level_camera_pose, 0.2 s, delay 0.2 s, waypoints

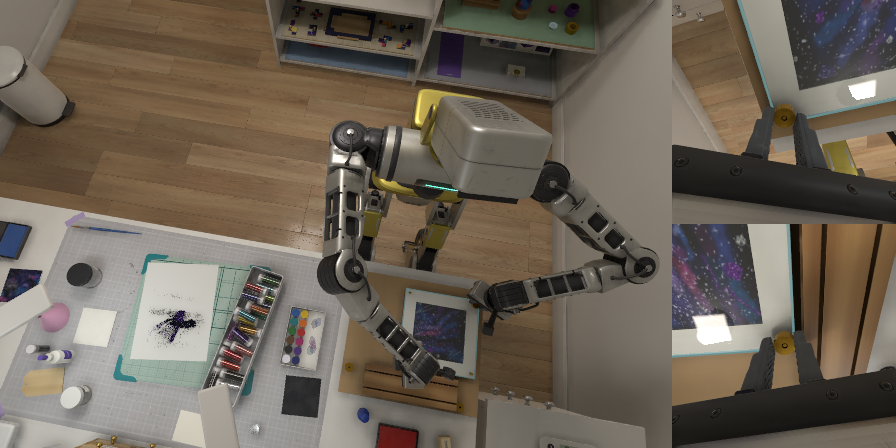R 206 1098 -52, 0 100 0, -2 0 -100, 23. L 428 1098 107, 0 100 0, -80 0 60, 23. Base. Camera 1145, 1 95 30, 100 -1 0
R551775237500600500498500400023 L607774277500600500420500560023 B500500500

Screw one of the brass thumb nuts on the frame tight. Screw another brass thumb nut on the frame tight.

R551774237500600499449499414001 L607774277501600501462500593000
